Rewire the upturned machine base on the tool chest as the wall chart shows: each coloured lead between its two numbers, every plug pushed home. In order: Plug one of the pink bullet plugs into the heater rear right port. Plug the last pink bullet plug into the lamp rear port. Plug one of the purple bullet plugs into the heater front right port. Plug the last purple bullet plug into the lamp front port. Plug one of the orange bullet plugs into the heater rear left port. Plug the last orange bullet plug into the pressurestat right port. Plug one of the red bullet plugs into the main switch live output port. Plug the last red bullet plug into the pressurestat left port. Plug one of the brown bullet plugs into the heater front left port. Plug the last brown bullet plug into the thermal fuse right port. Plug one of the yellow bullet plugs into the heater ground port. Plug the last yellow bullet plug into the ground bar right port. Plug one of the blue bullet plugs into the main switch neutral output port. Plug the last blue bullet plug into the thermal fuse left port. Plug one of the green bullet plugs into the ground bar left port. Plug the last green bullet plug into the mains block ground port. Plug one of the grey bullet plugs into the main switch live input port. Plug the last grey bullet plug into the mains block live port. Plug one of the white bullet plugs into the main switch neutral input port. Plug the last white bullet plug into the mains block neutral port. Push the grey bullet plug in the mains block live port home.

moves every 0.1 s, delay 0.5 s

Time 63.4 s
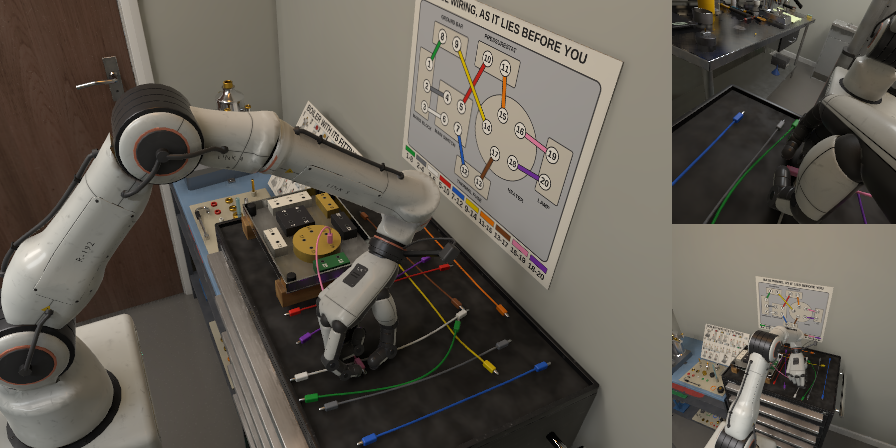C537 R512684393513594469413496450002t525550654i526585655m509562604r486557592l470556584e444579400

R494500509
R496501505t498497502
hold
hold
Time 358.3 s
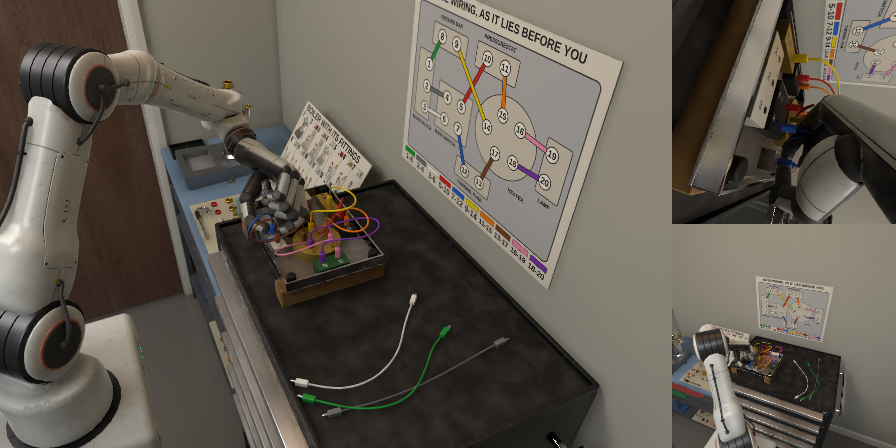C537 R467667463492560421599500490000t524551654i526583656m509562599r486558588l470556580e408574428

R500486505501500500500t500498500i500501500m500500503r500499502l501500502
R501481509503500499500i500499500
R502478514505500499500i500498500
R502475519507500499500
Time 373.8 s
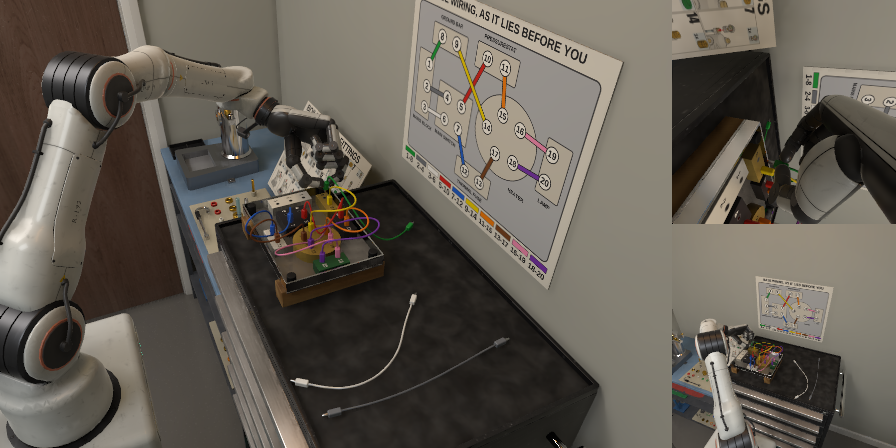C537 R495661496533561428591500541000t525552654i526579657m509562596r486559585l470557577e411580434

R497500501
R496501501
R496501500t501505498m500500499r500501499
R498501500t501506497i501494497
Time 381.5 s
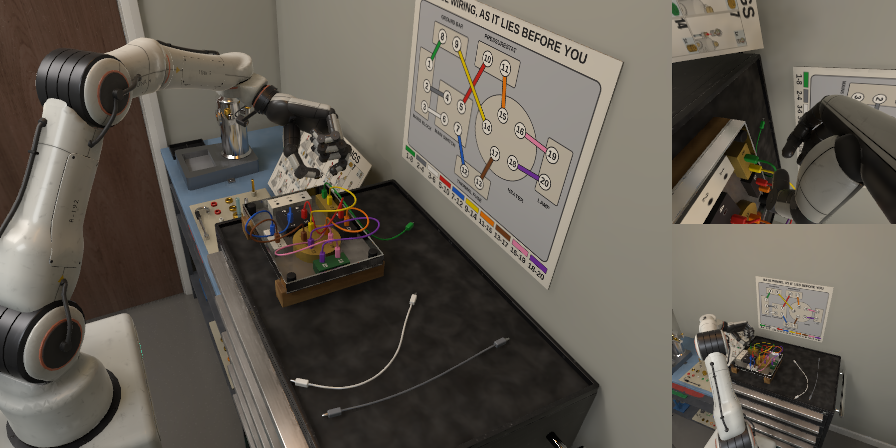C537 R495651496530564429592500540008t525545654i525588657m509561605r486557594l470555584e411578432

R549491482527521501500
R548517482528521498500
R538536484527521495500
R526547488526520493500
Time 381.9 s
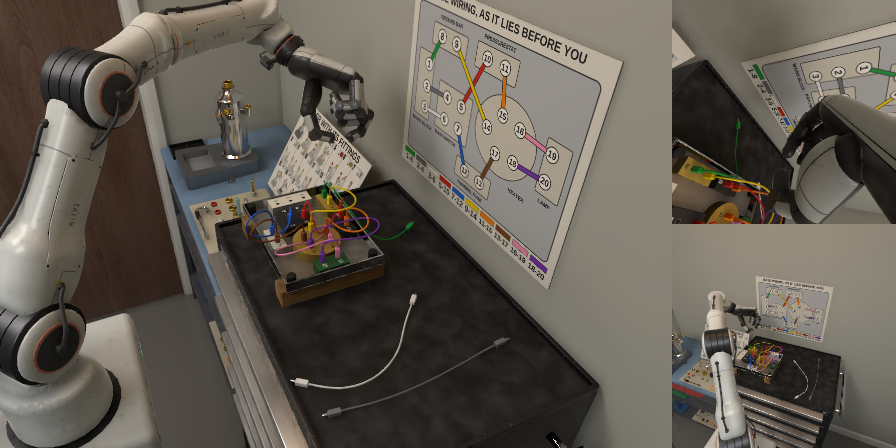C537 R504630493512582444598499519008t525545654i525588657m509561605r486557594l470555584e415576427

R519550491525518491500
R513552492522517490500
R509551493519515490500
R506551495517514490500
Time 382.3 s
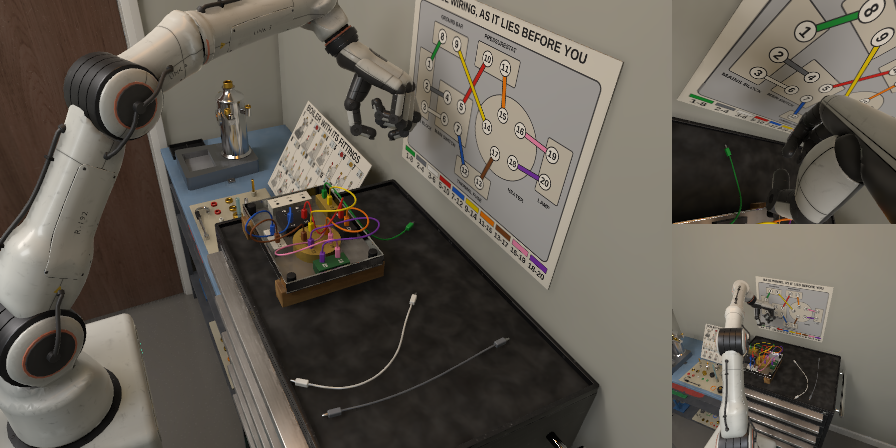C537 R524631488499598481599499487008t525545654i525588657m509562605r486557594l470555584e425576422

R504552496515512491500
R501549497511509492500
R498544498507506494500
R497532500504503497500
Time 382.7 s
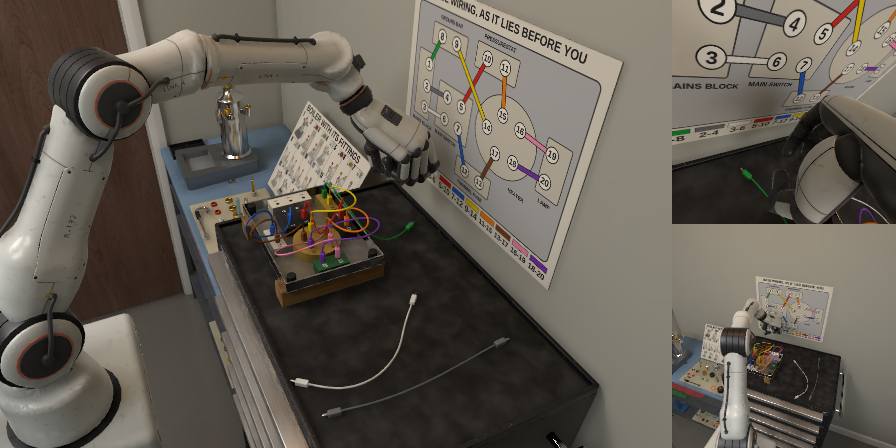C537 R534653487509598515591497459008t525545654i525588657m509562605r486557594l470555584e424572414

R497517499
hold
hold
R499499499
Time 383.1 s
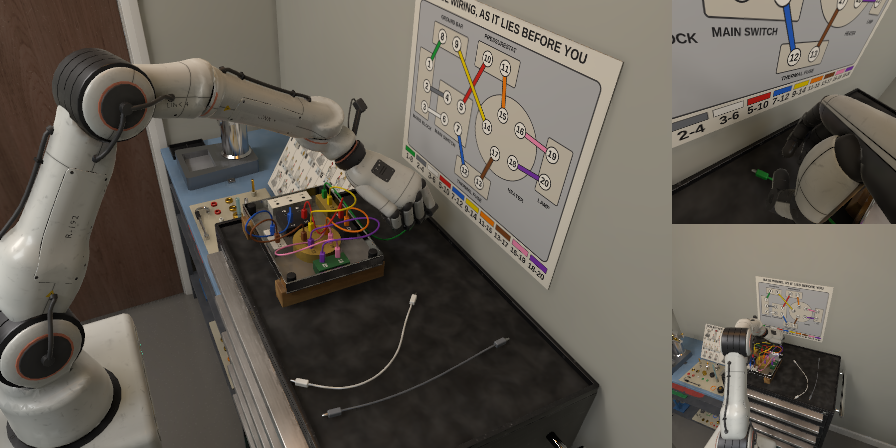C537 R537674487525592531583497444008t525545654i525588657m509562605r486557594l470555584e425572414

hold
hold
hold
R500500499
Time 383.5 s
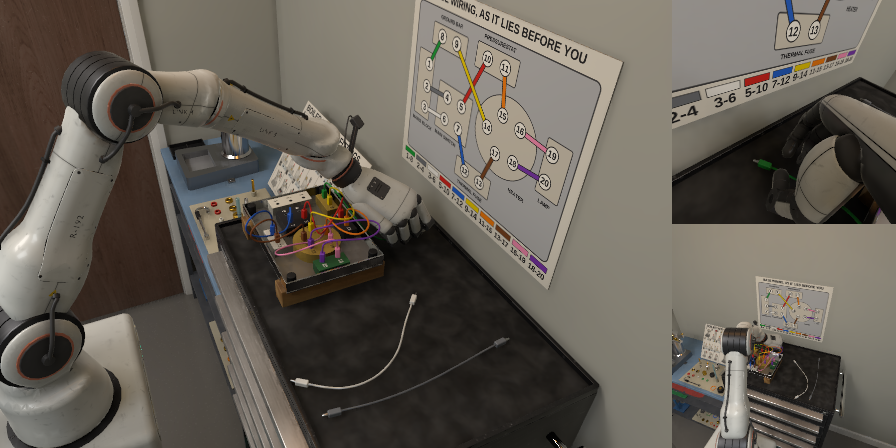C537 R537680487527590533582497443008t525545654i525588657m509562605r486557594l470555584e426574416

hold
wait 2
R506502506500501500500t500501500i500499500
R512507513500502500500t500505499i500496498m500500499r500500499l500501499
R510512511t500502500i500498500m500500501r499500500l500500501
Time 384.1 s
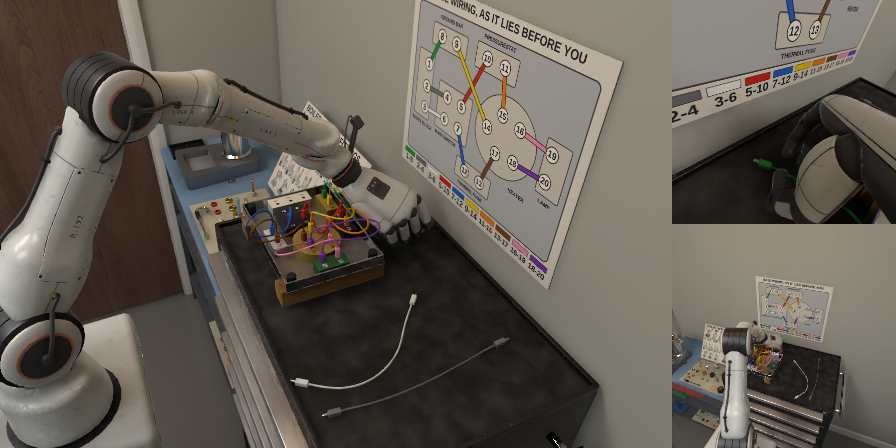C537 R537680487527591533582497443008t525545654i525588657m509562605r486557594l470555584e427574416

R505511505t500504499i500496499m500500499r500500499l500500499
R501505501t500507497i501493497m500500496r500500496l501501497
Rt499500500i500498500m500501500r500501500l501500500
Ri500502501r500500501
R500499498i499504502
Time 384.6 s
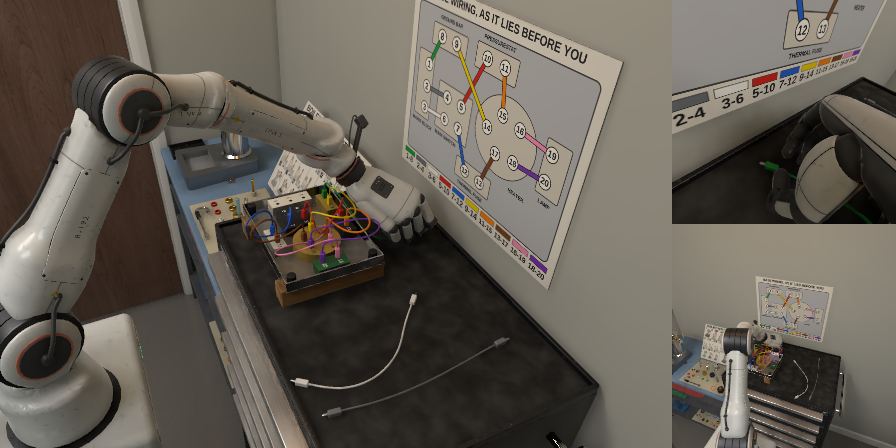C537 R539681489527591533581497442007t525546654i525588657m509561605r486557594l470555584e429577419

Rt500498501r500500501l500500501
hold
hold
hold
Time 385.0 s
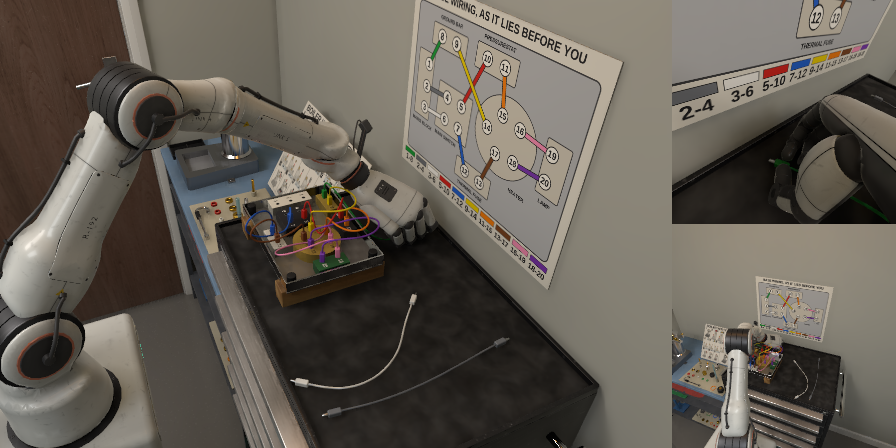C537 R541685492527591532581497441000t525553652i526582654m509561602r486557591l470556582e431579421

hold
R500501498
R500502498t500503500i500498500
R499502499t500505500i500495500
hold
R500502498i501495500
Rt499502501i500498500
Rt499499500i500499499r500500499
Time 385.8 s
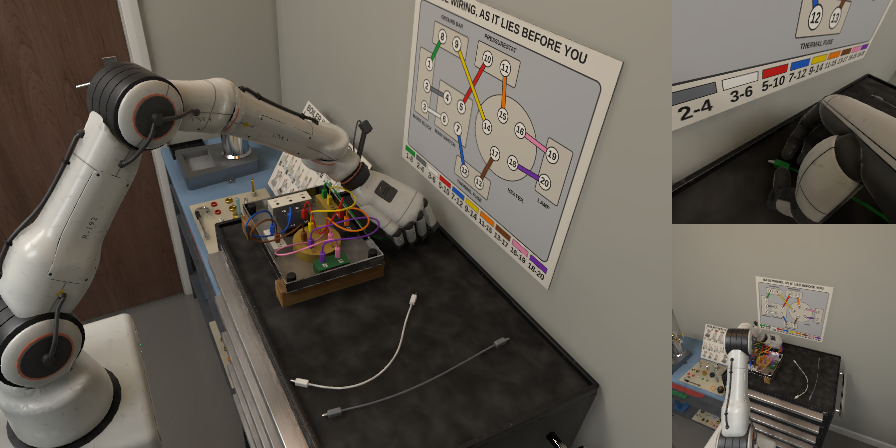C537 R541685492527591532581497442004t524548654i525586656m509562605r486557594l470555585e431579421

Rt500501499i501497498m500500497r500500497l500500497
Rt500503498i501495497m500500495r500500496l501500496
Rr500500496l501501496
R499497498t500505499m500500495r500500496l501501496
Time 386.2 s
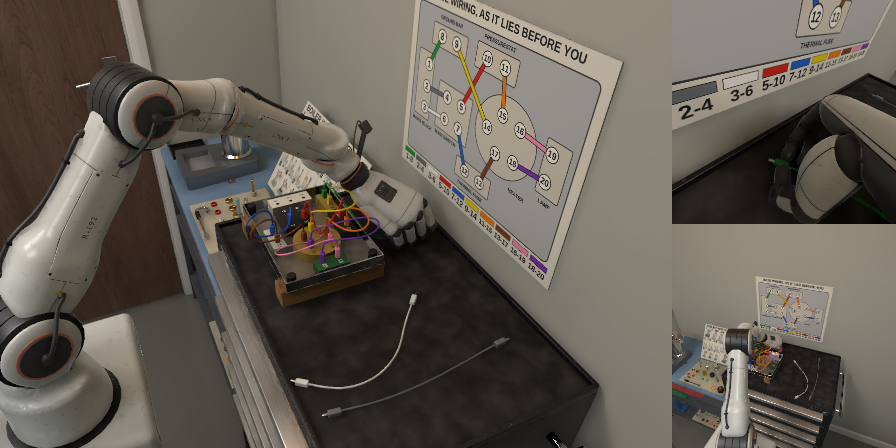C537 R541686492527591533581497442000t525552654i526581657m509562605r486557594l470555585e431579421

R499493498t500504499i501496499m500500496r500500496l501501496
R500489499m500500496r500501496
R500487499t500501500i500498500m500500496r500501496l500501497
R500485499m500500496
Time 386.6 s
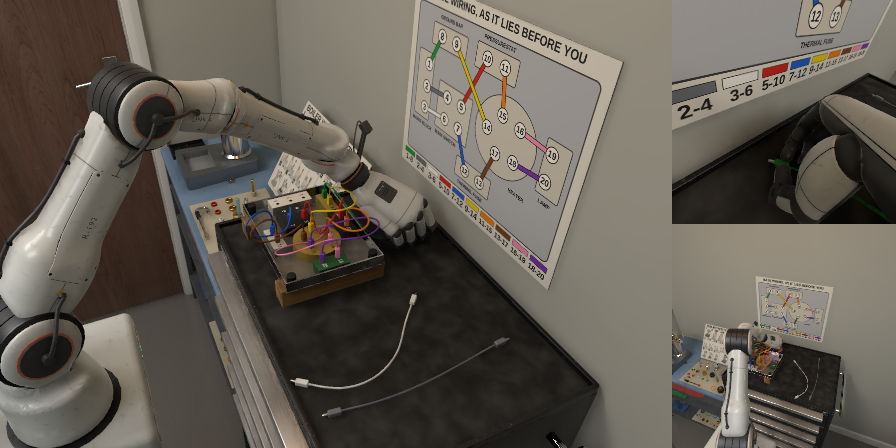C537 R541686492527591533581497441000t525552653i526580656m509562602r486557591l470556582e431579421

R499484499m500500498r499502498
R499489499
Rt500503499m500500501r499501500l500500501
hold
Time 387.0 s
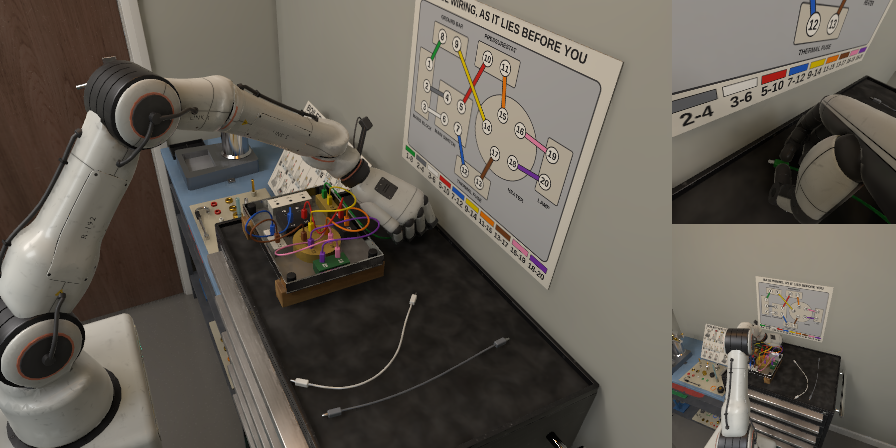C537 R541683491527591532581497441000t525553653i527579656m509562596r486557586l470557577e431579421

hold
R496482499498498501500
R492464500496494502500
R489453501493489505500
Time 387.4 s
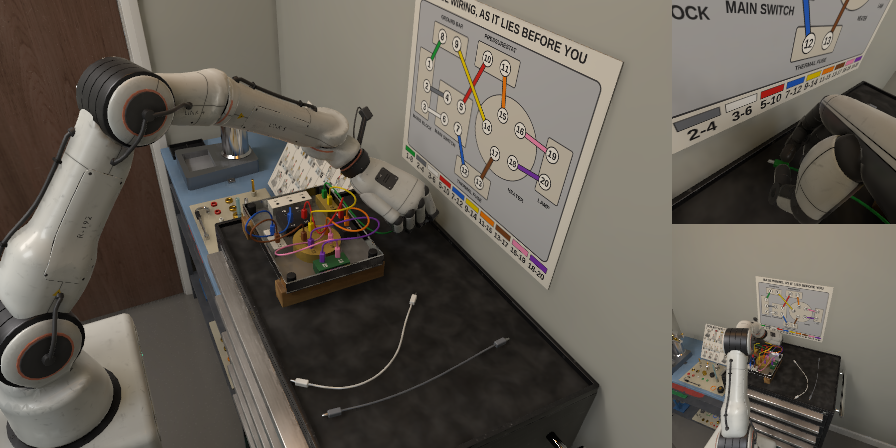C537 R541678491527591532581497442000t525552654i526580657m509562593r486559583l470558575e429577419

R489451500489484507500m500500502r500500501
R490450501486480507500i501497499m500500501
R490451501484478507500t501503499r500501499l501500500
R489452502482476507500t501504499i501496498m500501498r500501498l501500499
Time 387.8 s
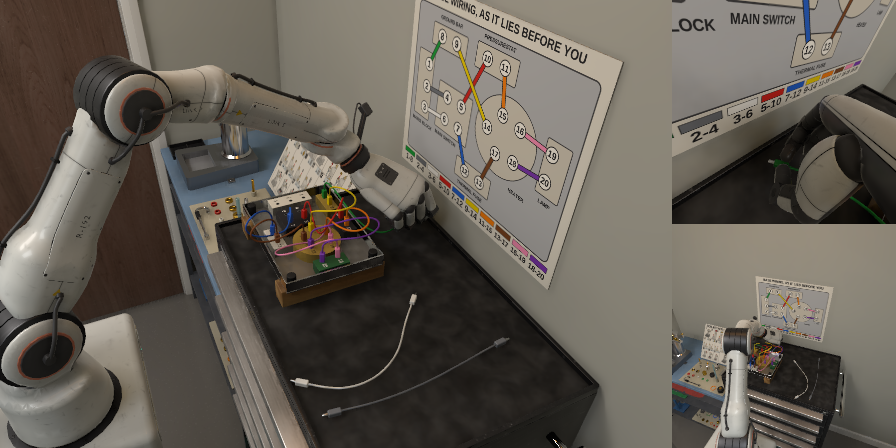C537 R540673492526592531582496444000t525553654i526580657m509562594r485559584l469558576e428576419

R486451502480474505500m500501497r500501497l501501498
R480452503478472503500i500495498m500501496r500501497l500501497
R471458505477471500500t500504498m500501497r500501497
R462465506476469497500m500500497l500501498
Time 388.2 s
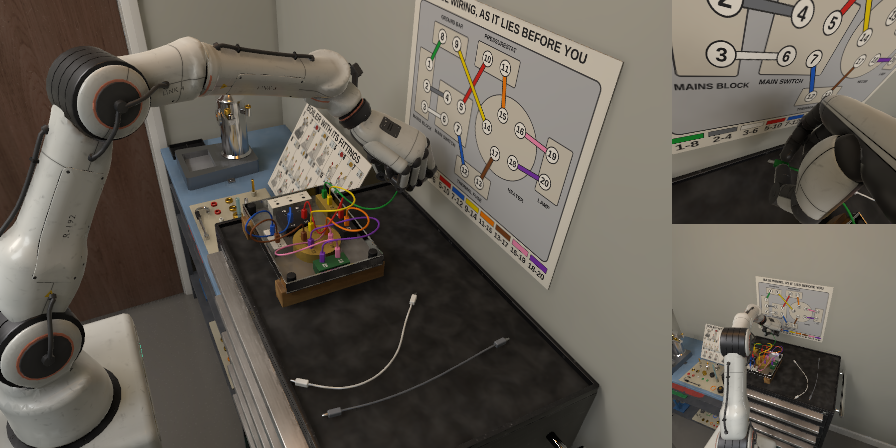C537 R535655492513597521593496463000t525553654i526580657m510562595r486559585l469558576e424571413

R453477507476468494500
R448490507477469492500
R444499507478469489500
R443506506480470488500i501497498
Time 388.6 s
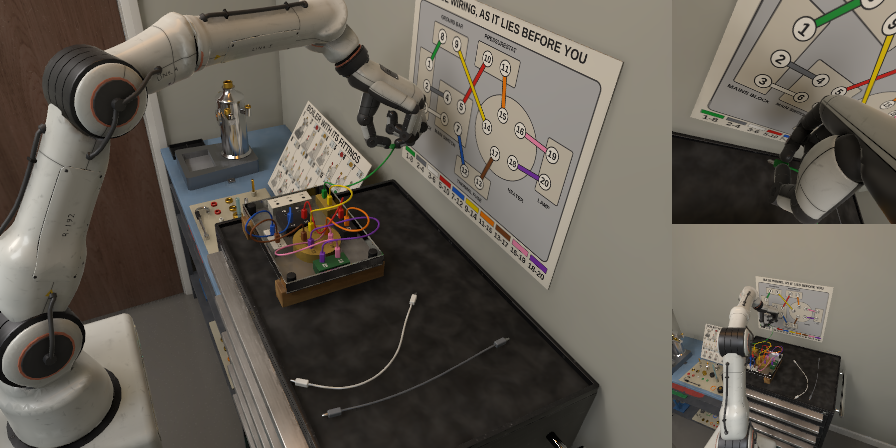C537 R528635491503600493600497502000t525553654i526580657m510563592r486560582l469559574e422571414

R445516505483472487500t501503499m500500502r500500501l501499502
R455528504487475486500m500500504r500500502
R470543502490478487500
R483553500492483490500t501504498m500500501
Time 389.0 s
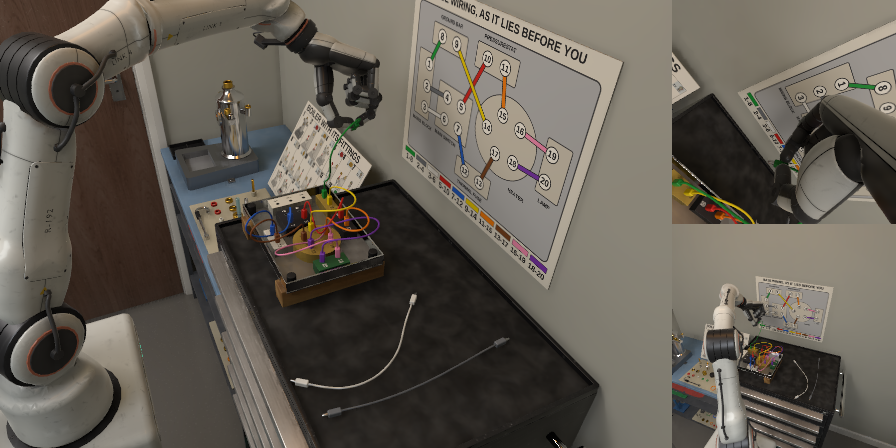C537 R507624494527588461584498553000t525553654i526579657m510563589r486560580l469560573e411566410

R492555499495490495500t501505498i501495498m500500499r499500499l500500499
R498549499499496499500m500500498r499501498
R500540499m500501498l500501498
R500529498i500496498m500501498r500501498
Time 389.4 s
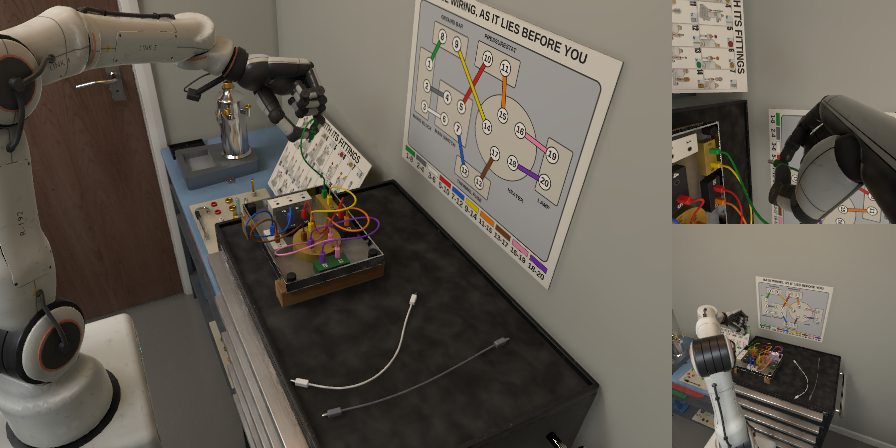C537 R489629496559570459558499581000t525553654i526580657m510563591r486560581l469559574e398560398

R500513499
Rt500504498
hold
Rt500502499i500498499m500499502r500499502l501499502
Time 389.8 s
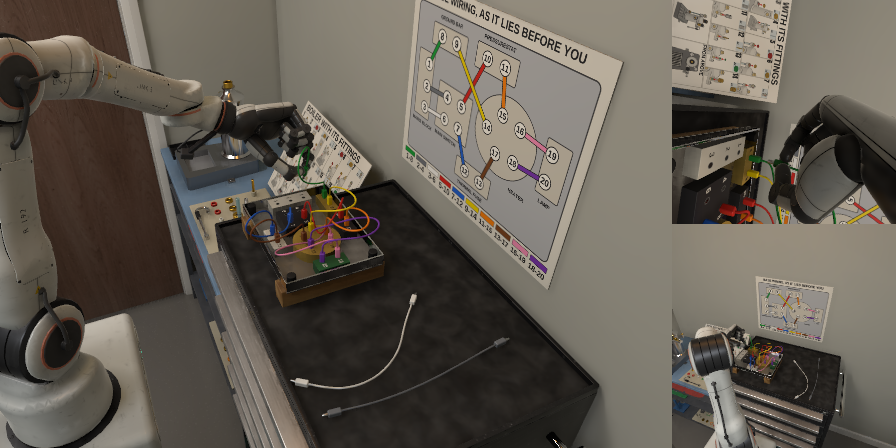C537 R485653497572560465543500590000t525553654i527579657m510563591r485561581l469559573e398561400

Rm500499504r500499503l501498503
R500501499t501504498i501497498r500499504l501498503
R499506499t501505498i501495498m500500501r500500501l501500501
R499510500m500500498r500501498l501501499
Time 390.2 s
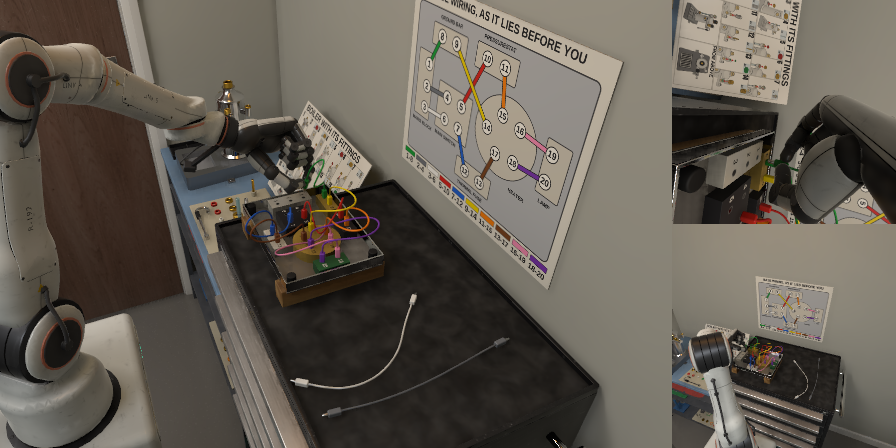C537 R485659497572560465543500590000t525553654i526579657m510564590r486561580l469560572e399562404

R499509500m500500497r500501497l500501498
R499507499r500501497l500501498
Rm500501498
R499501498
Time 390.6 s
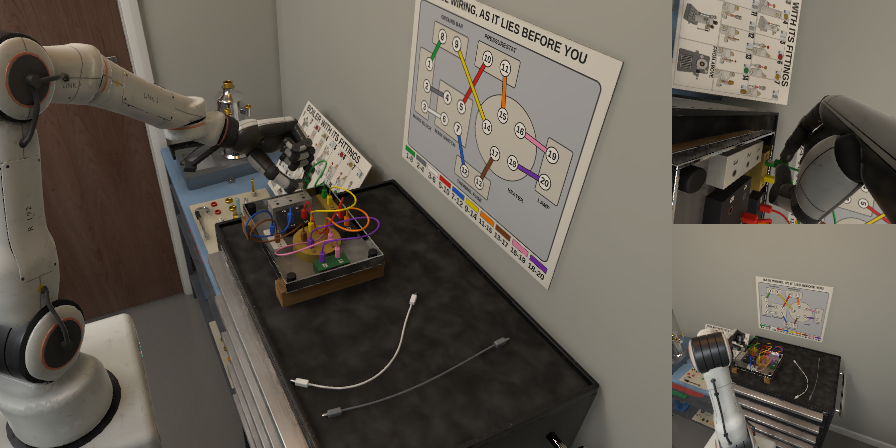C537 R485659497572561466543500590000t525553654i526580657m510563593r486560583l469558575e399562404

R497501499
R496501499
R496501499l500500499
R496501498t501506498i501494497
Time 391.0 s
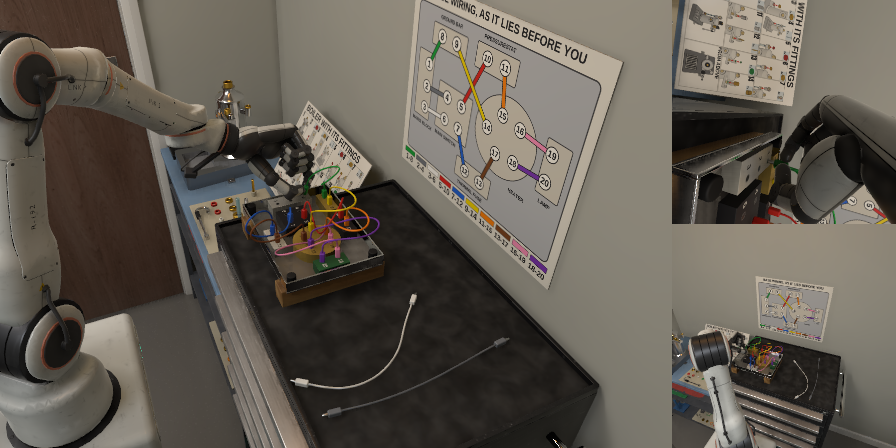C537 R484663497572560465543500590000t525553654i526579657m510563590r486561580l469559573e400562406

Rt501507497i501493496
R499501498t501508497i501492496l501500500
Rt502509496i502491495
R500501499t502510495i502490494
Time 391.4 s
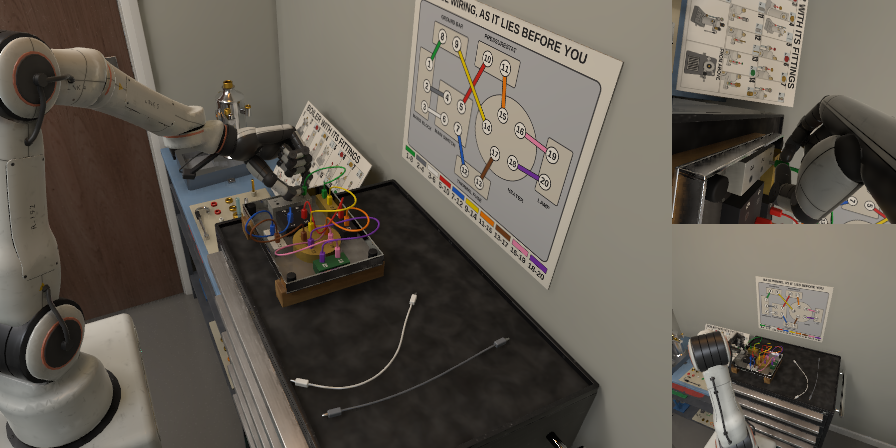C537 R483664498572560466543500590000t525553654i526579657m510564589r486561580l469559573e400562406

hold
hold
hold
hold
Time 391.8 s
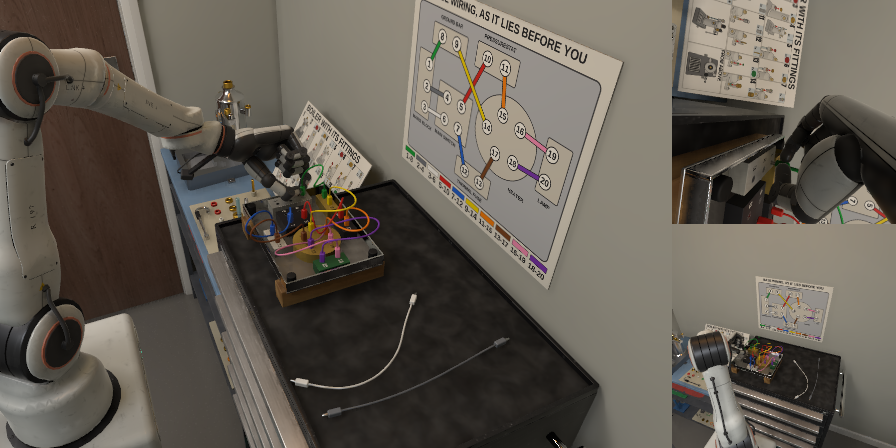C537 R482664498572560466543500590000t525554654i526580657m510564589r486561580l469559572e399562406

hold
R500502498t502515492i503485491
Rt503519490i504481489
R500503498i504480488
R500504498t502515492i503485491
Rt501505498i501495498
Rt500499500i499500500
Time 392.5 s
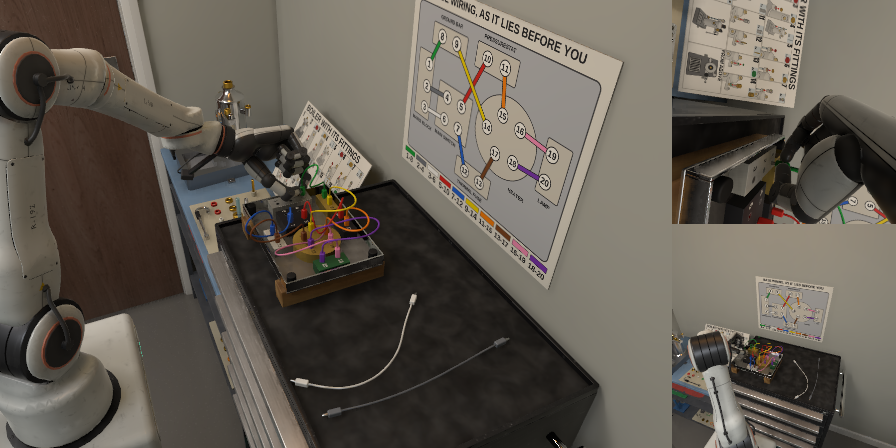C537 R482664498572560466543500590000t525554654i526580657m510564589r486561580l469559572e399562407

Rt501498500i500501500
Rt501497500i500502500
Rt501497500i500503500
Rt500497500i500503500
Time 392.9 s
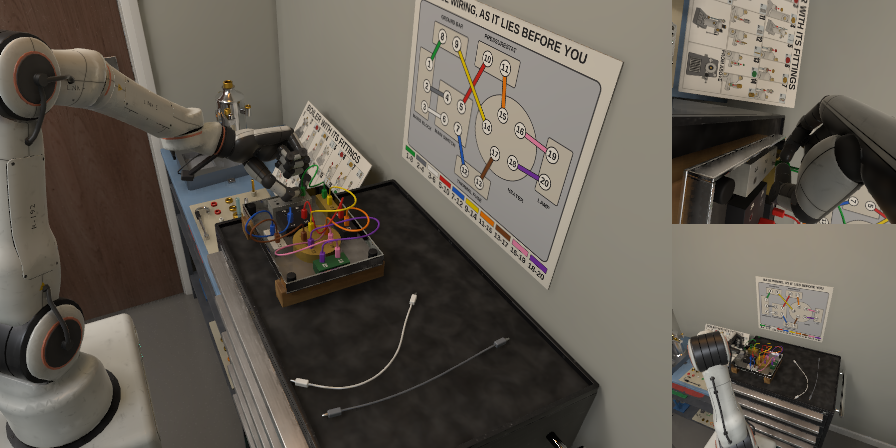C537 R483665498572560466543500590000t525554654i526580657m510564589r486561580l469559572e399563407

Rt500499500
Rt499499500m500498506r500498506l500499502
Rm499497510r500498505l501497508
R501497499m499497511r500496506l501498505
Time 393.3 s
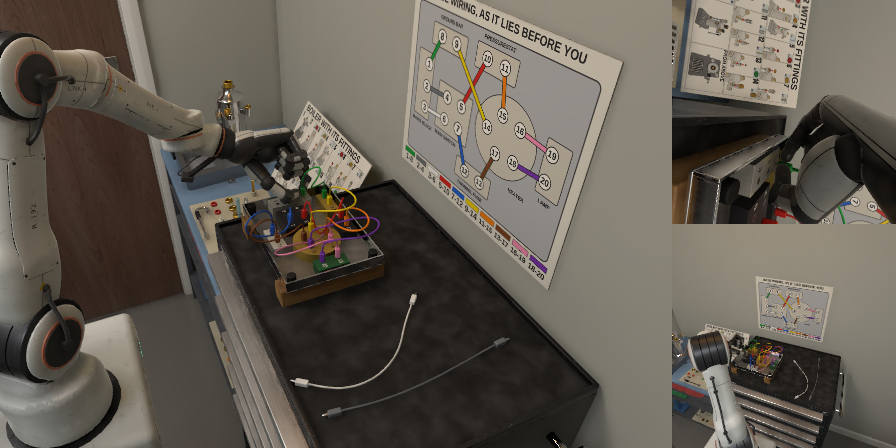C537 R482666498572561466543500590000t525552654i526581657m510564589r486561580l469559572e400563407

R504491497i500500499m499500509r500498507l502497505
R506486496t500499501m500502505r500499507l501498504
R504490497m500500503l501498504
Rm500500502r500500503
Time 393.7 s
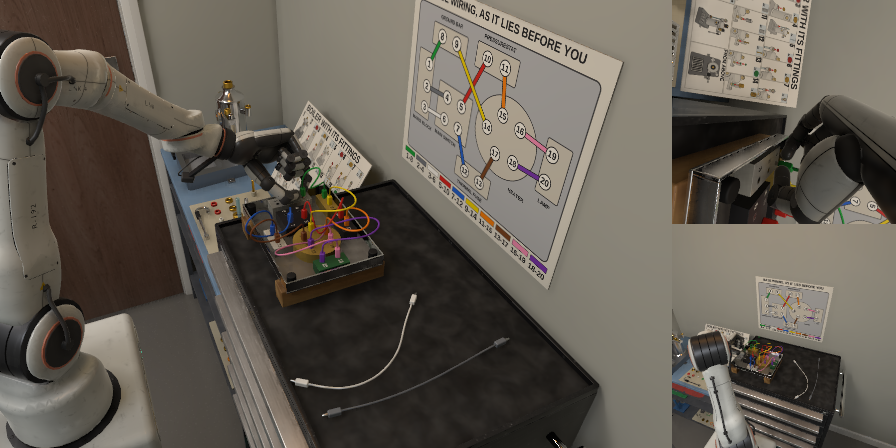C537 R483666497572560465543500590002t525550654i526584657m510563593r486559583l469558573e400563407

Rm500500502r500500502l500500502
Rt500503500i500497500l500501502
Rt500505500i500495500l500501502
Rt500505500
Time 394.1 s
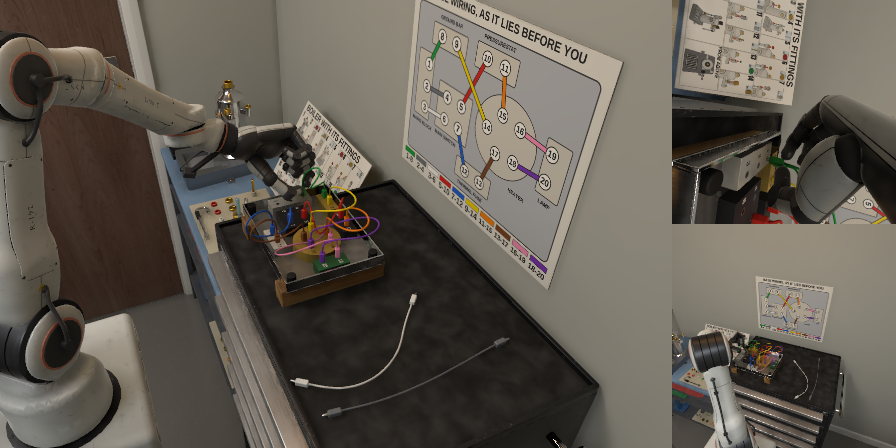C537 R484662497572561466543500590003t525549654i526584657m509562603r486557591l470555581e399562405

Rt500504500i501495500
Rt500499500i501495500
Rt500502498i500497498
R500499498t501510495i501490494m500500496r500501496l500501497
Rt502518491i503485490r500500496l501501496
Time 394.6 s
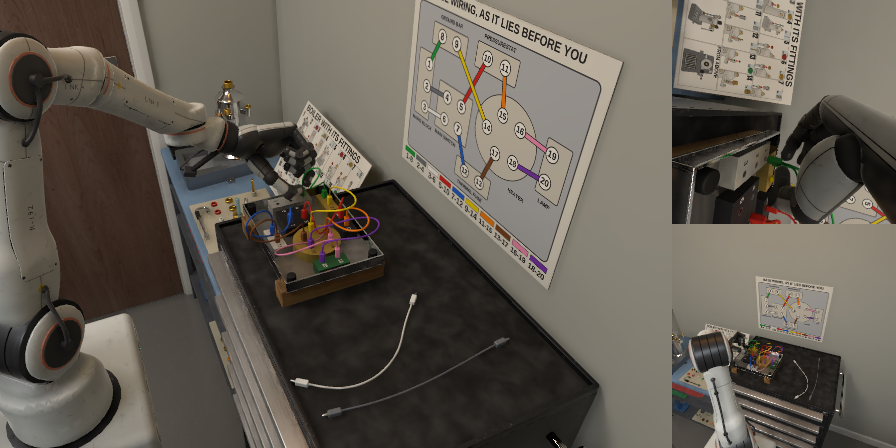C537 R484662497572561466543500590000t525551655i526582657m509562605r486557594l470555584e399562405

Rt502519491i503483490m500500495r500500496
R499501499m500500495r500500496l501501496
R500504499t502518490i502482490r500500496
R500508498t502519489i499481488m500500496r500500496l501501497
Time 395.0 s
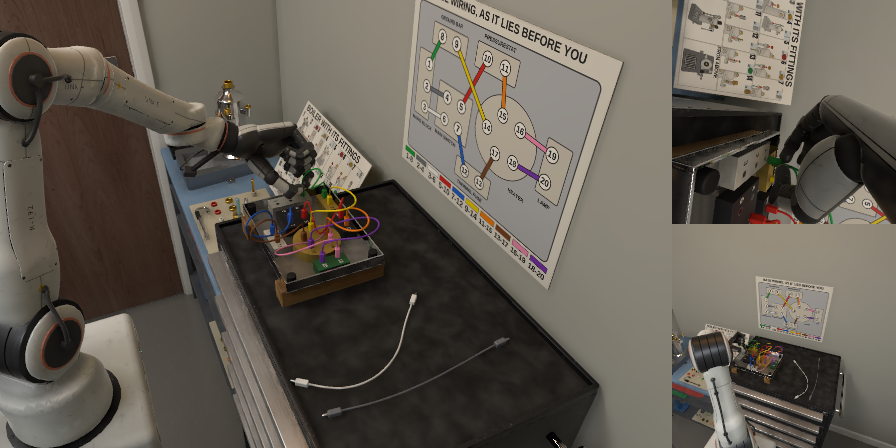C537 R484662497572560466543500590000t524552655i526578657m509562605r486557594l470555585e399562405

R500509498m500500496r499501496l500501497
R501509498m500500496r499501496l500501497
R500509498i504482490m500500496r500501496l500501497
R499507497m500500496r500501497l500501497
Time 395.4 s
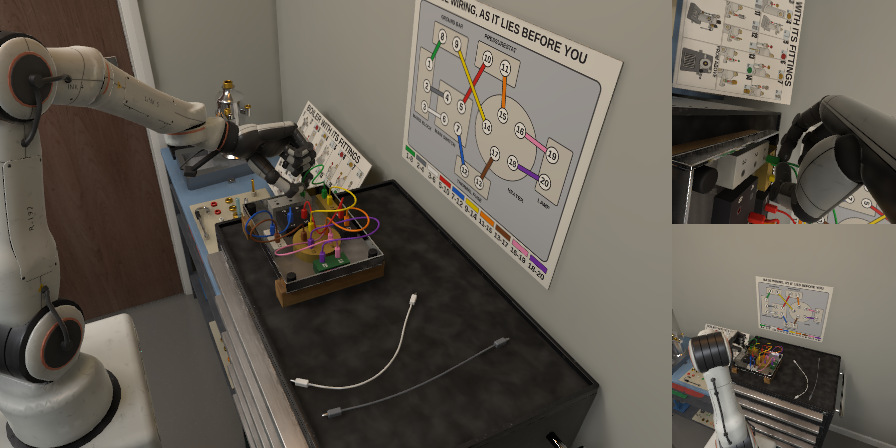C537 R485661497572560466543500590000t525556654i531578657m509562599r486557589l470556580e399562405

R500507495
R500507496m500502498r499502498l500501498
R501507497
R501505497
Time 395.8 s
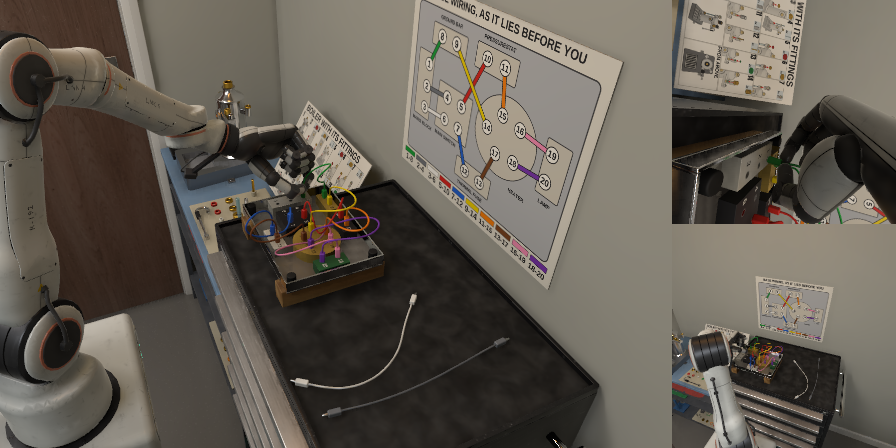C537 R485663497572561466543500590000t522555654i526576655m509562594r486558584l470558576e400562406

R500503497
hold
R500503497
hold
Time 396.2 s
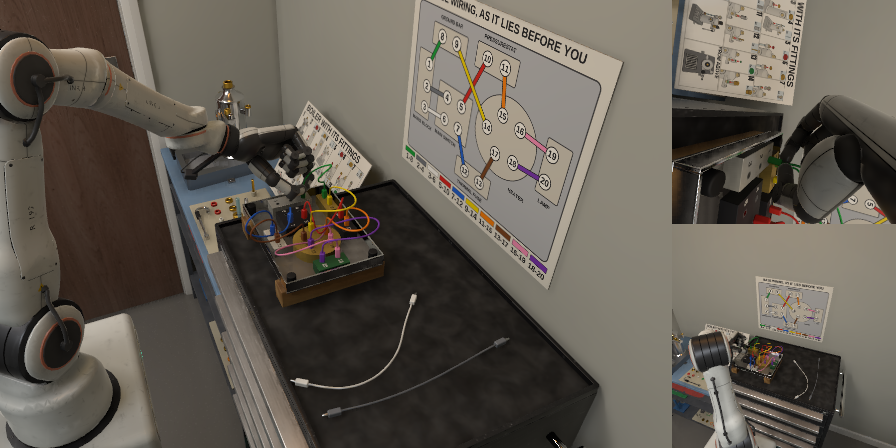C537 R485663497572561466543499590000t522555654i526577655m509563590r486559580l469559573e400562406

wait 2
Rt505517490i503484491m500500501r500501500l501499501
Rt504508495i502493496m500501505r500498503l501499502
Rt502497499i499504500m500498508r500498507l501497507
Rt502493500i498508501m500496512r500497512l501497511
Rt502493501i498509502m499498511r500499510
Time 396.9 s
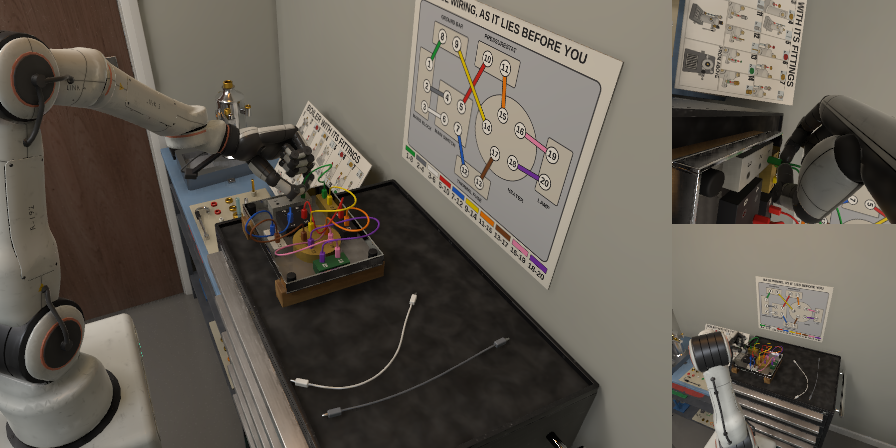C537 R485663497572561466543500590000t522555654i526577655m509564589r486560580l469560572e400562406

Rt502494502i498507502m500498505
R500499499t500498501i499502501m500501503r500500503l500500502
Ri500499500r500500501
R499496499t500498499i500501499
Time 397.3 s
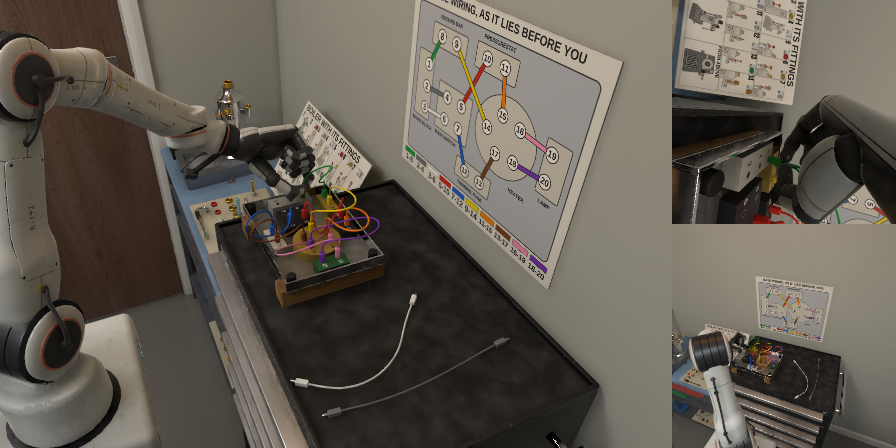C537 R485663497572561466543500590000t523554653i527579655m509563596r486558585l469557577e400562406

R497492500
R494486502t500498500
R490482504501500502500
R486478506502500505500
